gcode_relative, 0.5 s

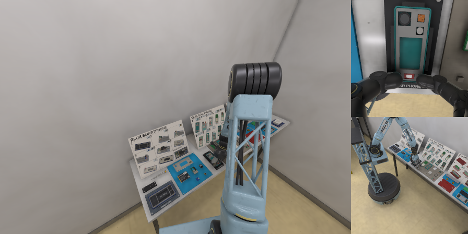R 510 -220 840, 0 0 -100, 37 -93 0, 21, tips 0 -23 159, 30 115 166, 0 21 161, -30 115 165. Base. Camera 27 189 1634, 82 -13 -56, -16 -99 0

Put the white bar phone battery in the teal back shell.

G91 G1 X39.3 Y-33.4 Z14.0 A0.0 B0.0 C0.0 S32.1
M100 (thumb) 0.0 -6.0 -0.2
M100 (index) 0.0 4.8 -3.4
M100 (middle) 0.0 3.3 -1.5
M100 (ring) 0.0 4.8 -4.4
